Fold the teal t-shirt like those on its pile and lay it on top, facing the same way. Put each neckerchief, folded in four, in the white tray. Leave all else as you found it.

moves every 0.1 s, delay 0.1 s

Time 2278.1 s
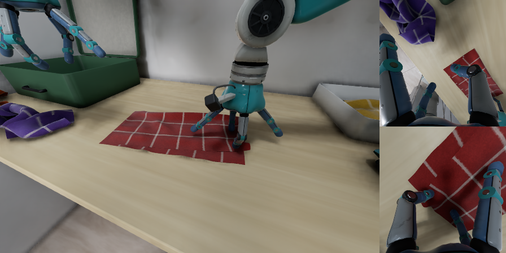C534 R527549313500600500511500599048t500469623i594500610m500530623r404500608e587461291 L435510324500600500508500600043t500529623i596500608m500472623r404500608e378446280 E504534

hold
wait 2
Rt500504500i502500498m500495500
hold
Rt500504500
Rt500504500m500495500
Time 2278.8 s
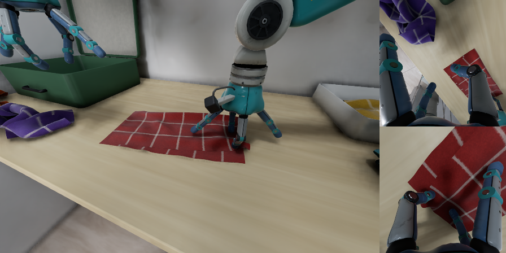C534 R527549313500600500511500599041t500472623i594500610m500527623r404500608e587462291 L435510324500600500508500600043t500529623i596500608m500472623r404500608e378446280 E504534

Rt500504500m500495500
Rt500504500m500495500
Rt500504500m500495500
Rt500504500m500495500
Rt500504500m500495500
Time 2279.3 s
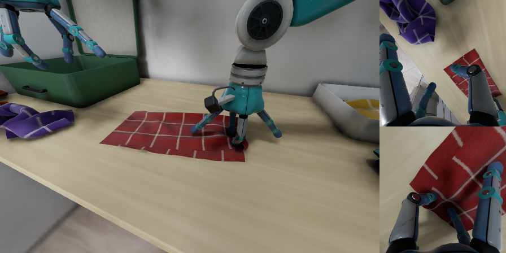C534 R527549313500600500511500599031t500478623i594500610m500521623r404500608e587462291 L435510324500600500508500600043t500529623i596500608m500472623r404500608e378446280 E504534

Rt500504500m500495500
Rt500504500m500495500
Rt500504500m500495500
Rt500505500m500494500
Rt500505500m500494500
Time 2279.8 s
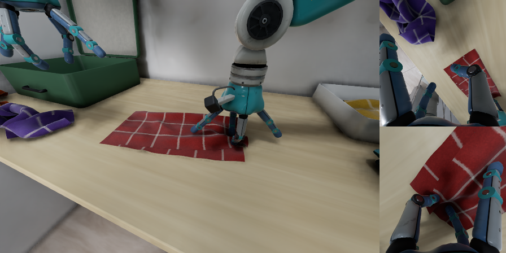C534 R527549313500600501511499599020t500483623i594500610m500516624r404500608e587462291 L435510324500600500508500600043t500529623i596500608m500472623r404500608e378446280 E504534

Rt500505500m500493499
Rt500506500m500493499
Rt500506499m500493499
Rt500506499m500494499
Rt500503500m500494500
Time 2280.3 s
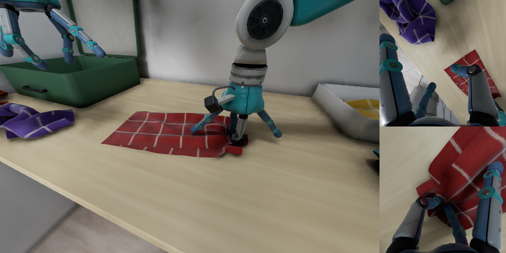C534 R526549313500600500511500599007t500489624i594500610m500509624r404500608e587461291 L435510324500600500508500600043t500529623i596500608m500472623r404500608e378446280 E504534

Rt500502499m500496499
Rt500513493i501500499m500481489r502500502
Rt500524484i498500501m500468474r505500504
Rt500530477i495500504m500462463
Ri495500504m500465465r505500504
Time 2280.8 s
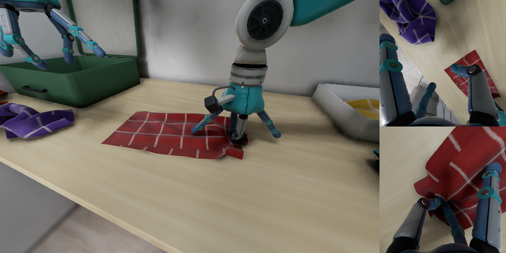C534 R527549313500600500511500599000t500492623i592500612m500505623r407500611e587462291 L435510324500600500508500600043t500529623i596500608m500472623r404500608e378446280 E504534

Ri496500503r505500504
Ri497500502r505500504
Rr506500504
Rr506500504
Rr506500504
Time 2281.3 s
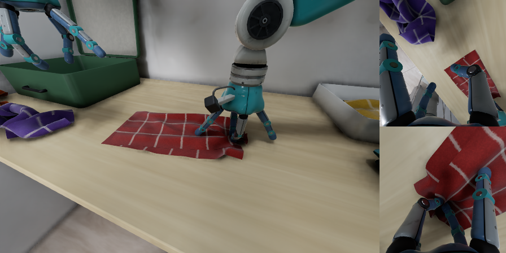C534 R527549313500600500511499599000t500492623i584500618m500504622r414500617e587462291 L435510324500600500508500600043t500529623i596500608m500472623r404500608e378446280 E504534

Rr505500503
Ri502500499
hold
Rr501500501
Rr501500501
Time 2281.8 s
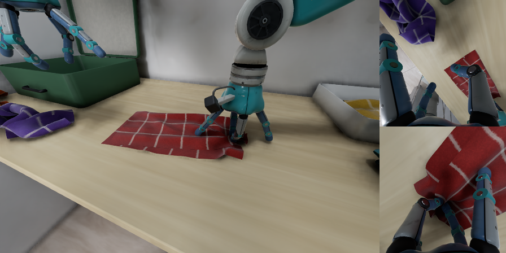C534 R527549313500600500511499599000t500492623i584500618m500504622r420500620e587462291 L435510324500600500508500600043t500529623i596500608m500472623r404500608e378446280 E504534

Rr501500500
Rr497500498
Rr498500498
Rr501500500
hold
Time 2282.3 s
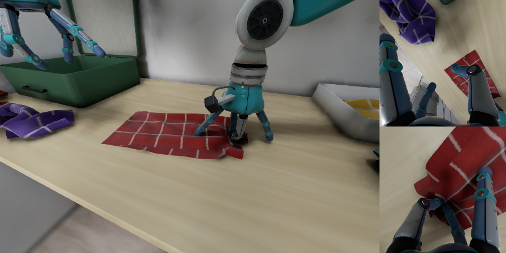C534 R527549313500600500511499599000t500492623i585500618m500504622r420500620e587462291 L435510324500600500508500600043t500529623i596500608m500472623r404500608e378446280 E504534

Rr504500502
Rr504500502
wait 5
R500497498
R499494497
R499490497
